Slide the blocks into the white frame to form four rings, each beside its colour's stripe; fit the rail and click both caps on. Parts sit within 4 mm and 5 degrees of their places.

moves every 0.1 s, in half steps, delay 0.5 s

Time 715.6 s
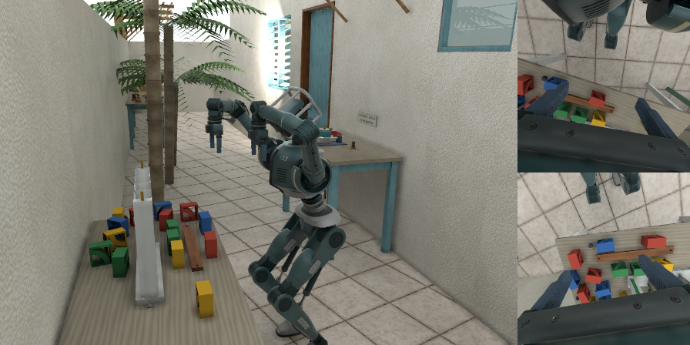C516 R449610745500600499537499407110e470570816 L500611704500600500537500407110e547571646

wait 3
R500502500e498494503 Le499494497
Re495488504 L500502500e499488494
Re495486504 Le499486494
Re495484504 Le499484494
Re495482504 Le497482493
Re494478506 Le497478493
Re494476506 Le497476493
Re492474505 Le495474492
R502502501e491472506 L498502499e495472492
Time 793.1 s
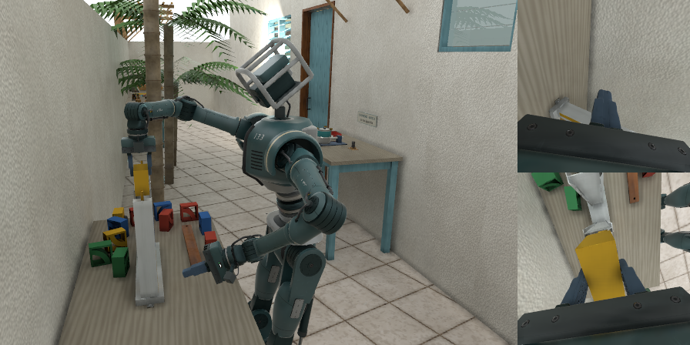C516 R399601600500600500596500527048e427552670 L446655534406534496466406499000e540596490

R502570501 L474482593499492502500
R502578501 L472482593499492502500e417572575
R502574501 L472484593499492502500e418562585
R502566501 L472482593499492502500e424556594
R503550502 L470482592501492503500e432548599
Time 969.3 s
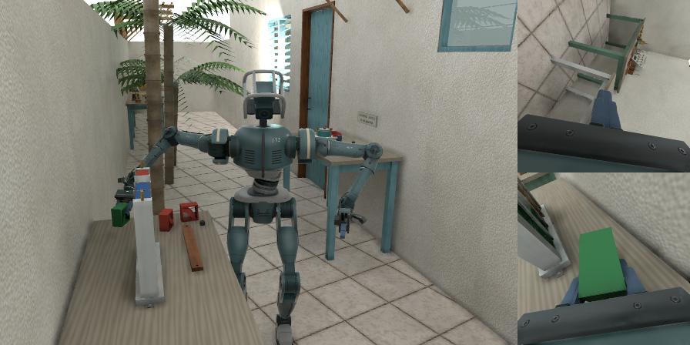C516 R335684719488556418401500515048e385605804 L591690669476534409491406467000e641616755

R501548498
R502548501
R502542501
R502534501
R502530501
R500528500500500500516
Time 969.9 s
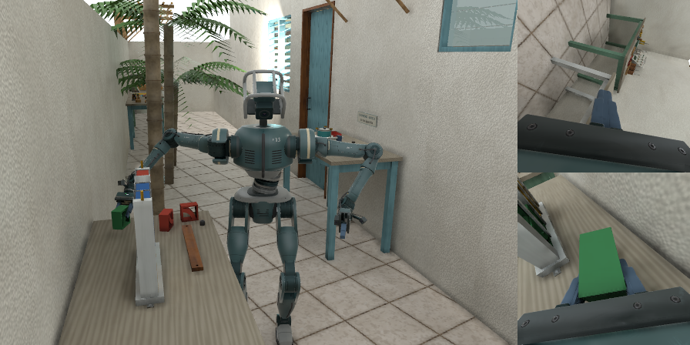C516 R335690719488556418401500515048e384611802 L591690669476534409491406467000e641616755

R500516500
hold
hold
R502498501
R500478500
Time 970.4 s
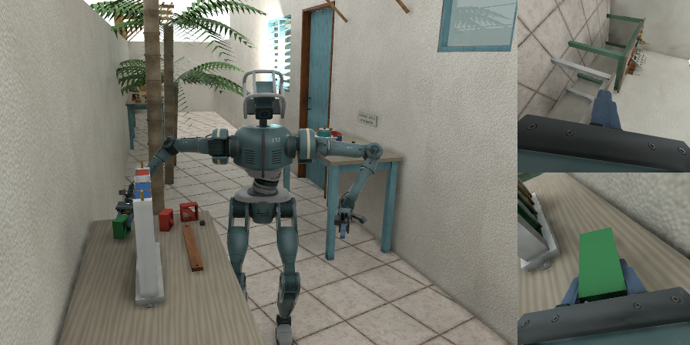C516 R335701719488556418401500515048e384620800 L591690669476534409491406467000e641616755

R500452500
R500428500
R500418500
R500430500
R498450499e503460502
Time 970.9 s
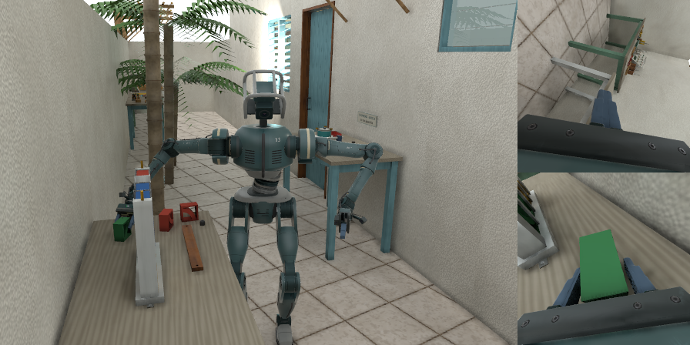C516 R335702719488556418401500515064e384620800 L591690669476534409491406467000e641616755

R499474497e501474498
hold
hold
hold
hold
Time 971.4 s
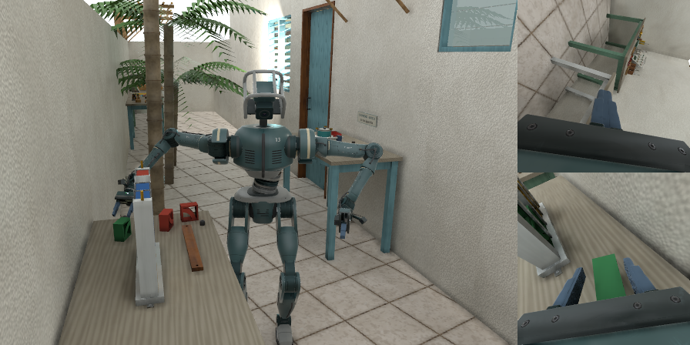C516 R335683719488556418401500515064e385604803 L591690669476534409491406467000e641616755

hold
hold
R499502502
hold
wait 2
R501498498
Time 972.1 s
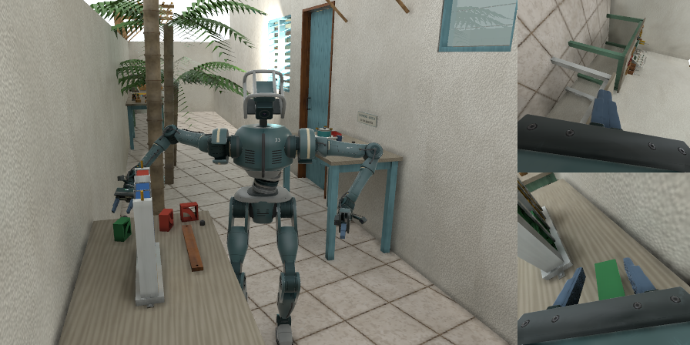C516 R335681719488556418401500515064e385603803 L591690669476534409491406467000e641616755

R504496493500498500500
R511494486499492497500e498500496
R521492478499486494500e496506495
R527488472499482490500e494506491
R533484467502478489500e491506487
R540486466505476489500e489504484
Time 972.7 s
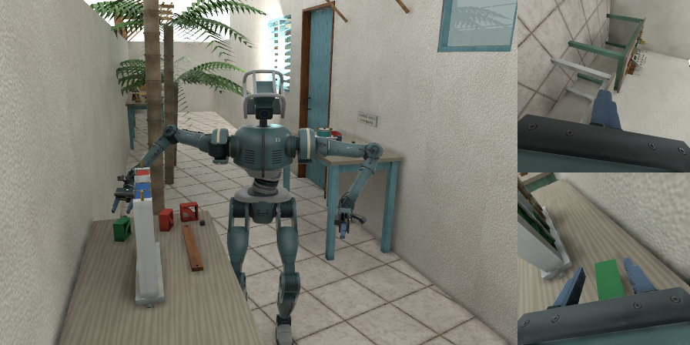C516 R335681719488556418401500514064e385603803 L591690669476534409491406467000e641616755

R543488470510474488500e489506484
R543492477517472487500e487510480
R540498485525474487500e488510481
R532500494533476490500e488508478
R520504506538482493500e486506474
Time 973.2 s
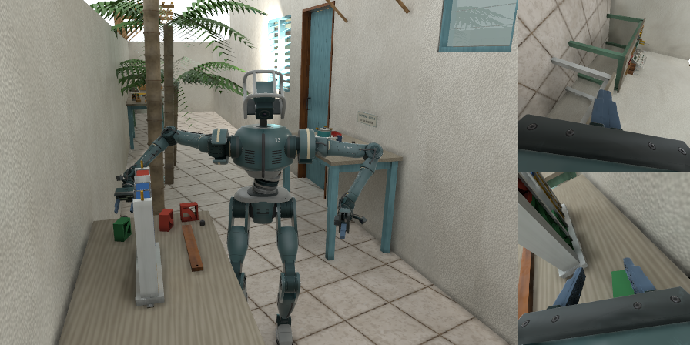C516 R344677711508557418400508496064e383604800 L591690669476534409491406467000e641616755

R506506513543488499500e487506475
R493504519547494504500e489506476
R478500524547502508500e487506473
R465496525545510515500e489506476
R458492525543514518500e491504477
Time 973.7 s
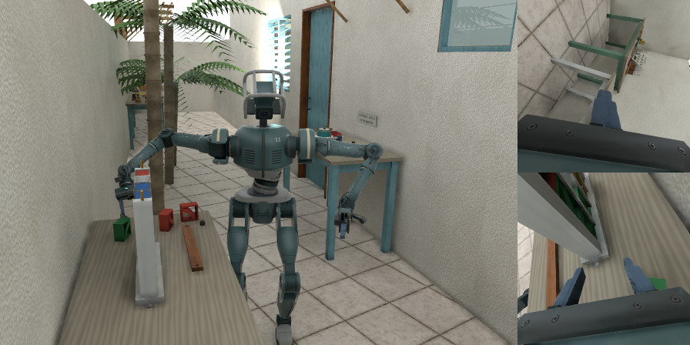C516 R353677708532574440405523478064e380606794 L591690669476534409491406467000e641616755

R455488526539518520500e493502481
R454482523534520521500e493500481
R457480520527520522500e494502484
R463482514521518518500e496504488
R472484511516514515500
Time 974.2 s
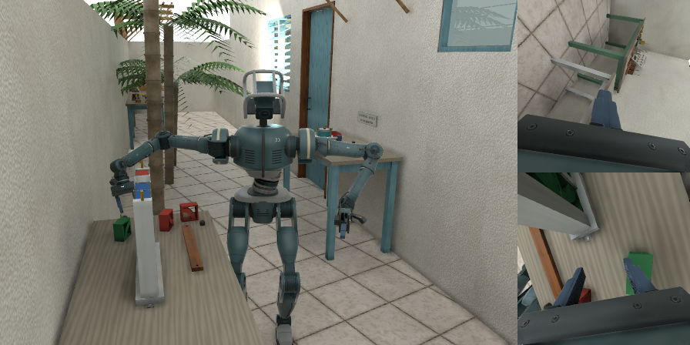C516 R347676714522594476403521491064e377608787 L591690669476534409491406467000e641616755

R481488507510510511500
R492494505506506506500
R497498501
hold
hold
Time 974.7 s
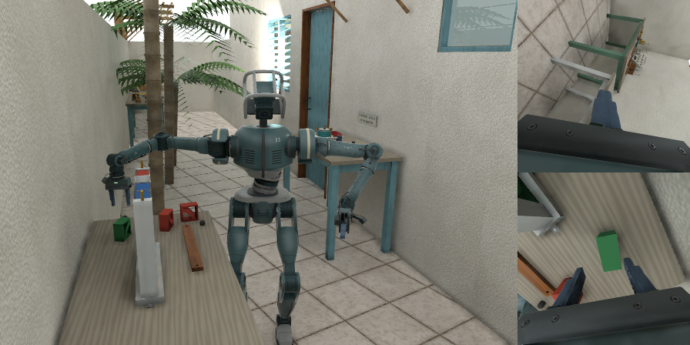C516 R337672719504600496401504511064e375609784 L591690669476534409491406467000e641616755

R502526501
R502552501
R500558500
R499550502e496508495
R502530501
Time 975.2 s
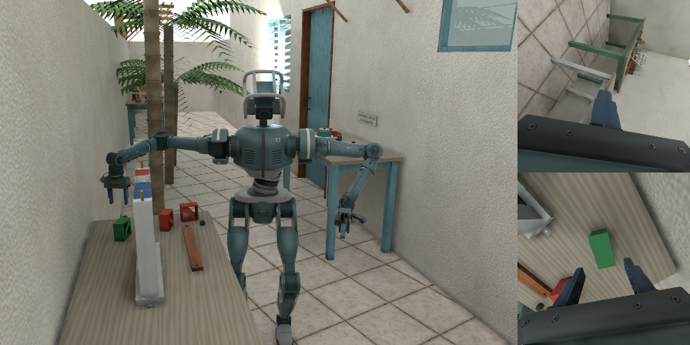C516 R335671719500600500401500515064e375608783 L591690669476534409491406467000e641616755

hold
R500500500
hold
R500504500498498499500
R503526502498496499500
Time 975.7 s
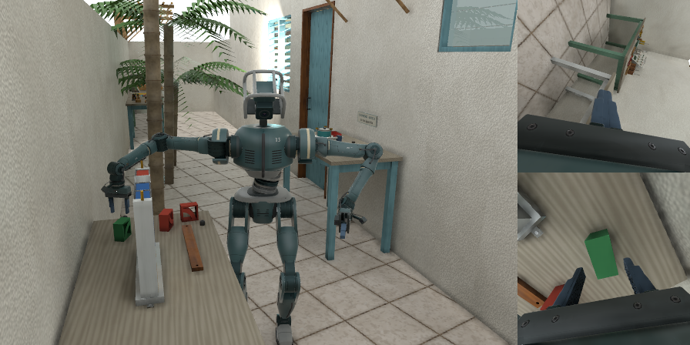C516 R335683720500600500401500515064e374609781 L591690669476534409491406467000e641616755

R506548506500496500500
R504552505500496500500
R502546501
R500540500
R500536500500500500460
R502522501500500500460
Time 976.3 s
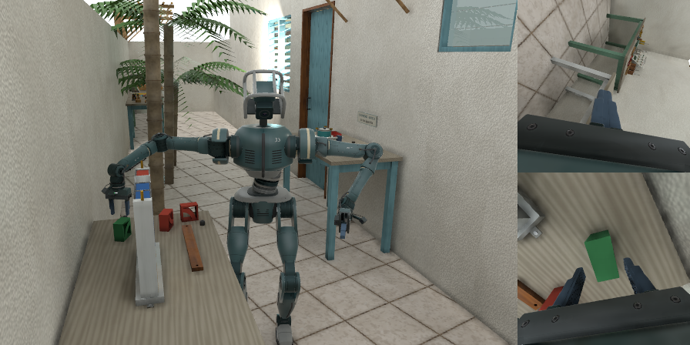C516 R335687720500600500401500513064e374609780 L591690669476534409491406467000e641616755

R500506500500500500460
R500500500500500500460
R500498500500500500490
R500498500500500500490
R500498500500500500490
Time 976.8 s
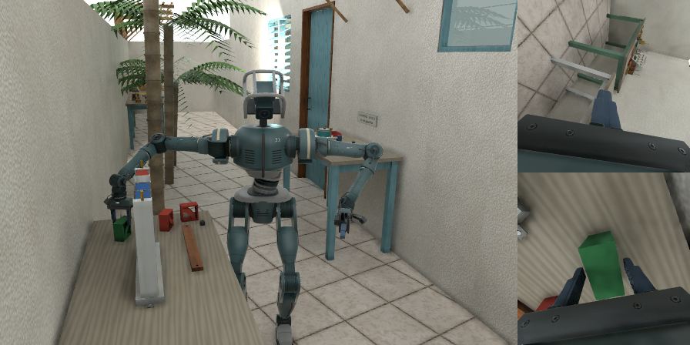C516 R336699720500600500401500512054e373610776 L591690669476534409491406467000e641616755

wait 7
R501496498
hold
hold
hold
R500478500
R500458500e506500520
R500436500e508502529
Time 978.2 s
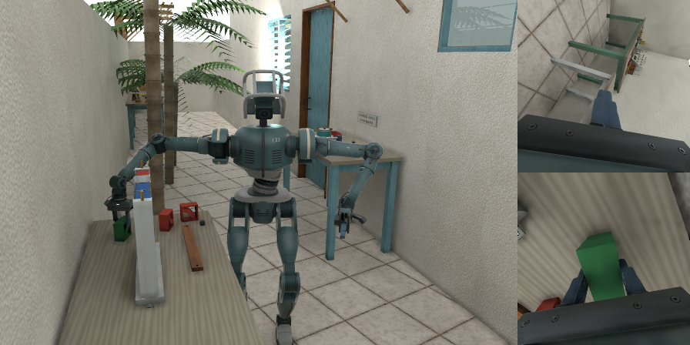C516 R336699720501600500401501512048e373610776 L591690669476534409491406467000e641616755

R500416500499500502500
R500404500
R500406500
R500424500
R500448500e501502506
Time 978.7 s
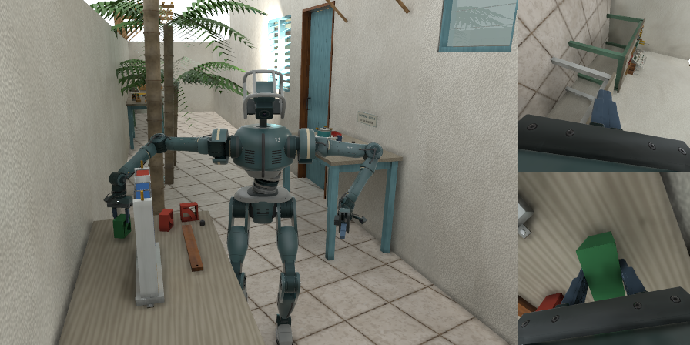C516 R336691720501600500401501512048e374610780 L591690669476534409491406467000e641616755

R500474500
hold
hold
hold
hold
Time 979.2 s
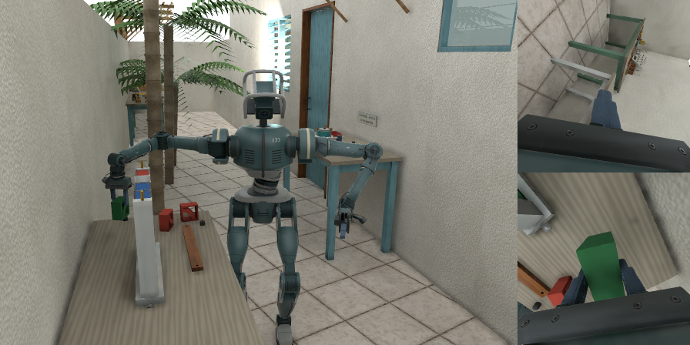C516 R336670720500600500401500512048e376608784 L591690669476534409491406467000e641616755

hold
R501498498
hold
R500498500
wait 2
R500492500 L500496500
R500482500e500486500 L500486500e500486500
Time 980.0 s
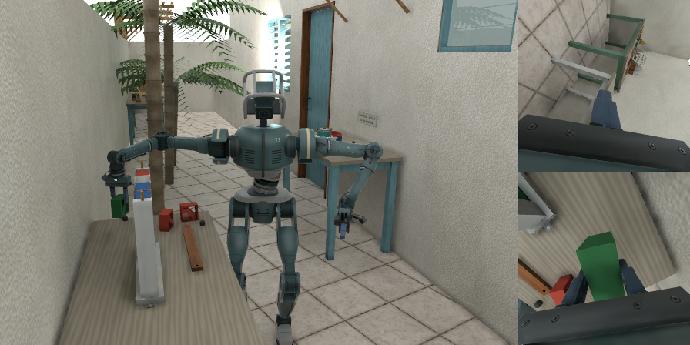C516 R336669720500600499401500512048e376608784 L591690669476534409491406467000e641616755

R500470500e500470500 L500472500e500472500
R500458500e500462500 L500462500e500462500
R502448501e500460500 L500452500e501454503
R502448501e500458500 L502452501e501452503
R502452501e500458500 L502456501e500456500
R501456498e499456497 L500460500e500458500
R500454500e499458497 L500458500e500458500
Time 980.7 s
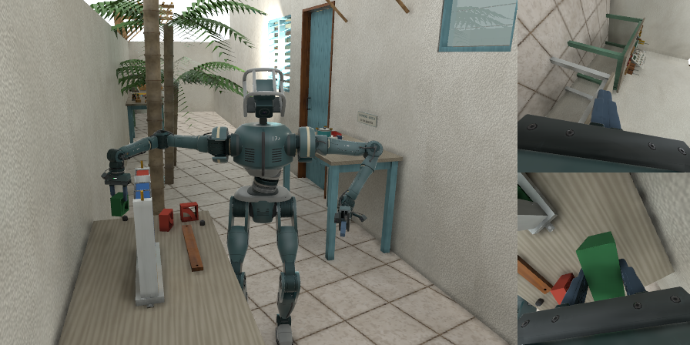C516 R336665720500600499401500512048e376603784 L591685669476534409491406467000e641610756

R500454500e500458500 L500458500e500458500
R500454500e500458500 L502458501e500458500
R500456500e500458500 L502460501e500458500
R502456501e500458500 L501458498e500458500
R502462501e500458500 L501464498e499464497
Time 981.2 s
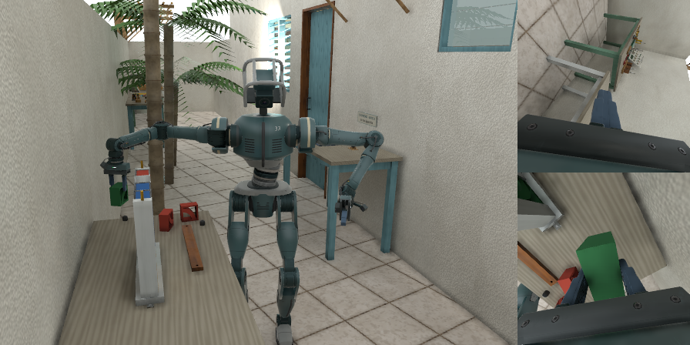C516 R336652720500600499401500512048e376591784 L591673669476534409491406467000e641598756

R500472500e499464497 L500478500e499472494
L500490500
L500498500
hold
hold
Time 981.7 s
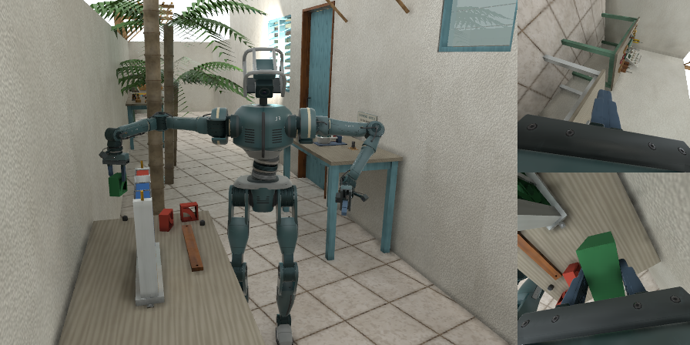C516 R336640720500600499401500512048e376579785 L591661669476534409491406467000e641586756

hold
hold
B502502495
B506505487
B510509478
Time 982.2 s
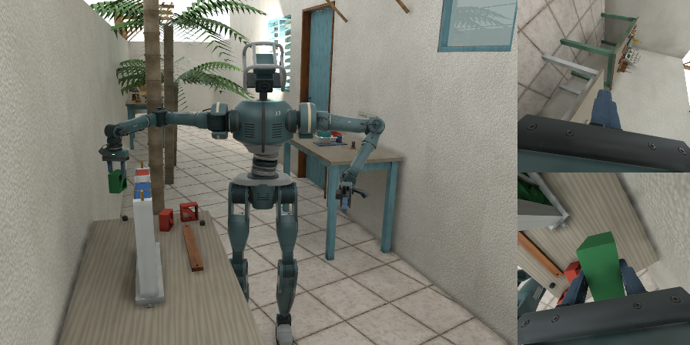C516 R336638720500600499401500512048e376577784 L591659669476534409491406467000e641585755

B515512470
B519515461
B522517453
B525520446
B528522440
B531524435
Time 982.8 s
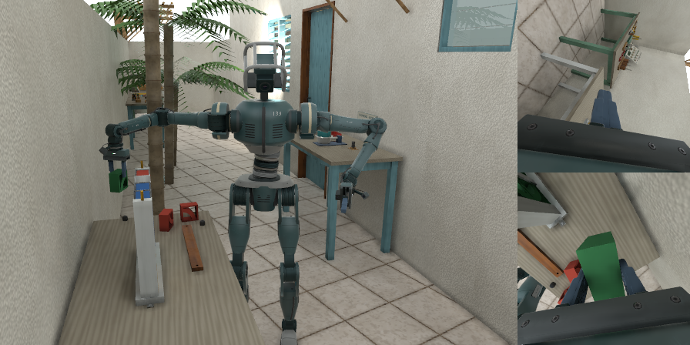C516 R336638726500600499401500516048e380577788 L589659662472534410489406468000e643585743

B534525430
R501496498 B536527426
B537528423
B538528421
B539528420
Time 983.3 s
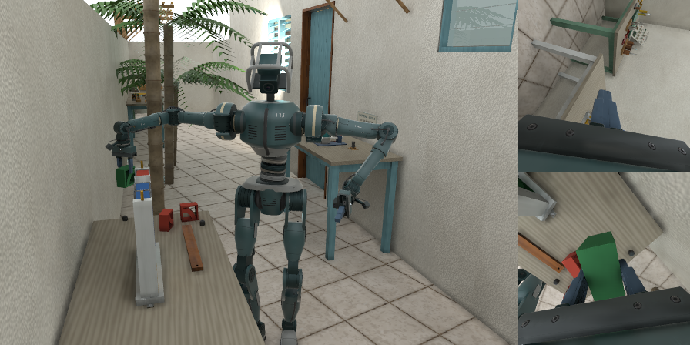C516 R339638744500600499406500534048e393577797 L577659637456534417484406470000e645585710

B539529420
B538529421
B537527423
B535526427
B533525431
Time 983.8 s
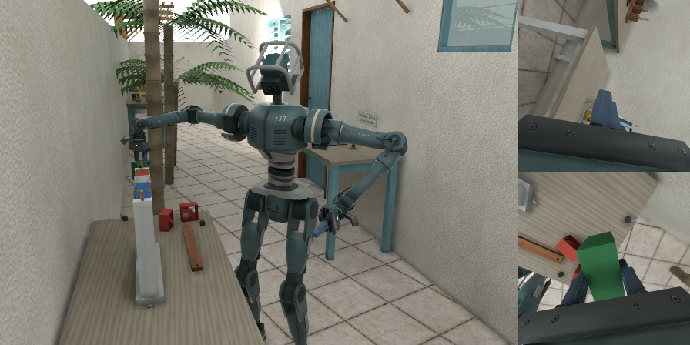C516 R354638774500600499421500562048e424577809 L545659598432534435475406477000e630585640

B531524436
B528521441
B524519448
B520516456
B517514464
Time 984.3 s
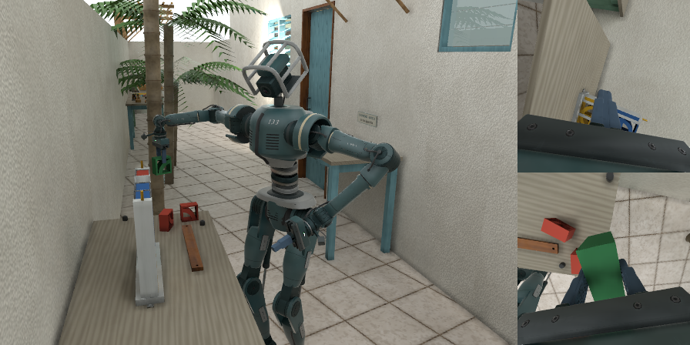C516 R375638797500600499443500582048e451577810 L506659572416534458469406485000e600585589

B513511472
B509508480
B505504489
hold
hold
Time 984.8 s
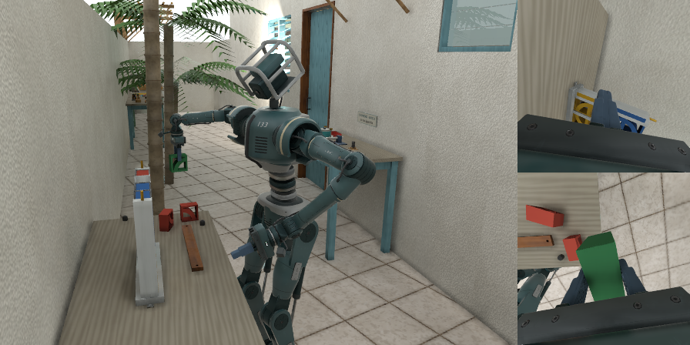C516 R393638809499600499460500592048e469577806 L476659562409534476467406491000e574585561

hold
hold
hold
R498484470
R495472437499496502500
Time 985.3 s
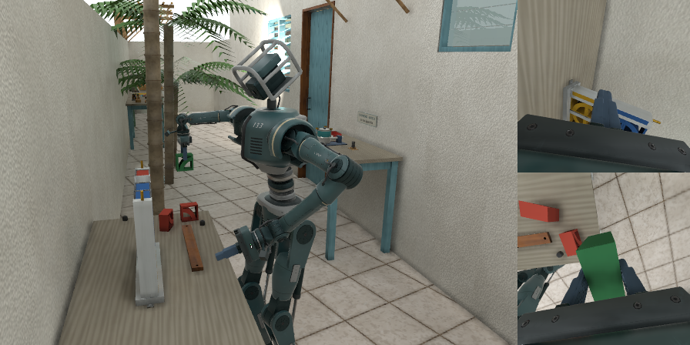C516 R397638811499600499465500594048e473577805 L468659561408534480466406493000e567585556

R492460408498490506500
R491452390495484511500
R490448382493474515500e497508501
R487448378492468516500e489512498
R487448375494466517500e479508496
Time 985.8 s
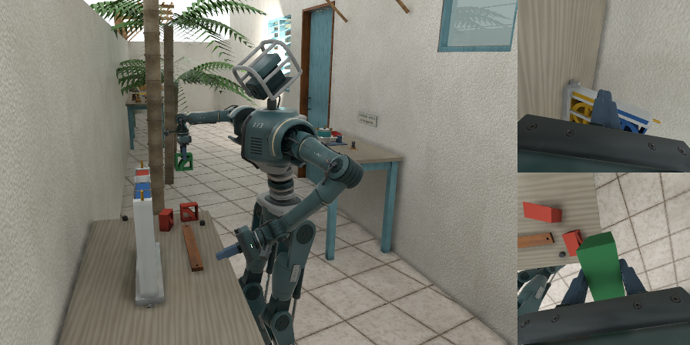C516 R397635805499600499464500593048e473577805 L468659561408534480466406493000e567585556

R487446375495464518500e467502496
R487446378497464519500e456502491
R487448378500464519500
R489448379502464515500
R489448379504464512500
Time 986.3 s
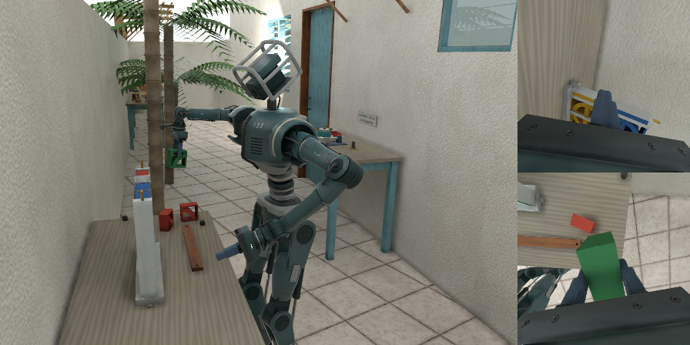C516 R394622773486599493442498582048e471578805 L468659561408534480466406493000e567585556

R489448379506464509500
R491448380507466507500
R492450381507466504500
R492450381509464501500e398472414
R492450381513464499500e404462401
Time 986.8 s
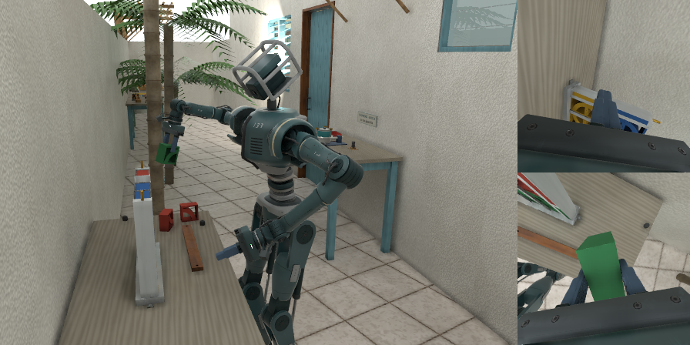C516 R391608739475596487419486557048e453577800 L468659561408534480466406493000e567585556

R492450381514466497500
R493454380511466493500
R496456379512464489500e447442381
R496460379513464487500e467424380
R496464379513464487500e482426372
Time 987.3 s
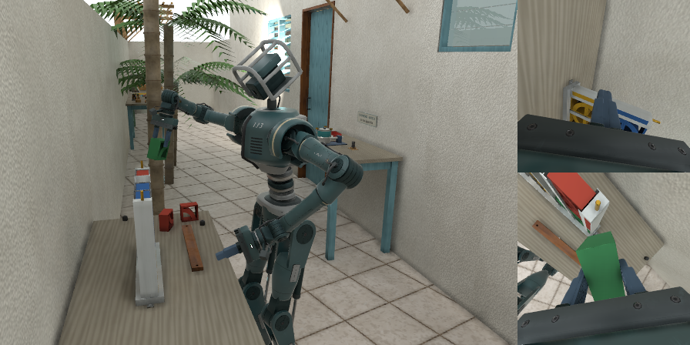C516 R389596709477596488406481529048e430573784 L468659561408534480466406493000e567585556

R496476376510468488500e490448366
R493492380508472488500e501462368
R494520401506480490500e505484394
R497542427503488495500e501510427
R498554458499494497500e495524463
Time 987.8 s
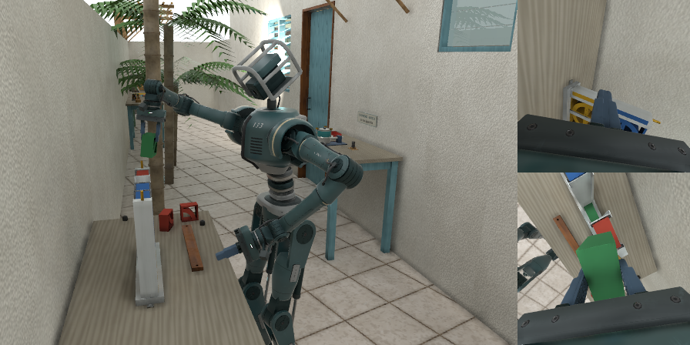C516 R388584673492600496401491490048e411555743 L468659561408534480466406493000e567585556

R499554483e492524490
R500532496500500500500
R500510500
hold
hold
